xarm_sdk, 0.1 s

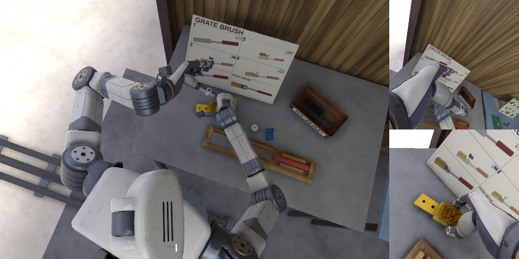R 552 30 34, 0 0 -100, 89 45 0, 46, tips 15 16 124, 24 77 125, 6 77 125, -10 40 61, -21 40 56. L 478 62 451, 44 -83 -35, -80 -54 27, 96, tips 15 12 123, 21 -106 124, 4 -106 125, -13 -107 122, -28 -104 102. Base. Camera 121 -81 1300, 22 12 -97, 50 -86 1
right.set_servo_cartesian([552.0, 29.9, 34.5, 179.9, 0.0, 116.7])
right.set_gripper_position(409)
right.move_thumb(15.0, 16.1, 124.3)
right.move_index(23.9, 77.4, 125.4)
right.move_middle(6.0, 77.3, 125.0)
right.move_ring(-10.1, 40.2, 61.4)
right.move_little(-21.0, 39.8, 55.8)
left.set_servo_cartesian([478.1, 61.5, 451.1, 142.0, -63.5, -21.0])
left.set_gripper_position(850)
left.move_thumb(15.0, 12.0, 123.1)
left.move_index(21.1, -105.6, 124.2)
left.move_middle(4.0, -106.2, 125.3)
left.move_ring(-12.6, -106.9, 121.5)
left.move_little(-28.1, -104.4, 102.2)
base.move(0.0, 0.0, 0.0)

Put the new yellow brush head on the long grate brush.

right.set_servo_cartesian([551.2, 29.4, 72.5, 179.9, 0.0, 118.2])
right.set_gripper_position(276)
right.move_thumb(17.1, 45.9, 117.3)
right.move_index(22.7, 62.8, 123.2)
right.move_middle(5.3, 62.6, 121.1)
right.move_ring(-10.1, 41.2, 58.4)
right.move_little(-21.0, 39.8, 54.3)
left.set_servo_cartesian([477.5, 61.4, 451.5, 142.0, -63.5, -21.0])
